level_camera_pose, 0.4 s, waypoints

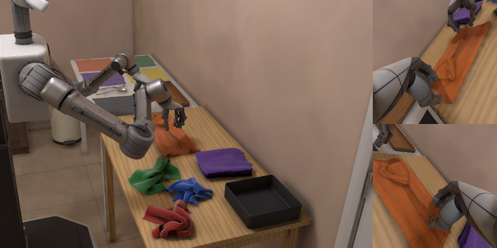R -36 875 1751, -3 100 -3, 71 4 70, 39, tips 14 23 134, 25 78 136, 7 78 135, -12 79 132. L -181 861 2000, -4 100 0, -99 -4 15, 39, tips 14 -23 134, 25 -78 136, 6 -78 136, -12 -79 132. Base. Camera 1747, 2 44 90, 100 -4 0
R491719688497600497571504570039t500500500i500500500m500500500r500500500 L455715750496600500401496515039t500500500i500500500m500500500r500500500 B500500500

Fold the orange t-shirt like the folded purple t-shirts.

R489716671500600500532500595043t500498500i500503500m500503500r500502500 L479711721500600500416500554043t500502500i500498500m500498500r500498500
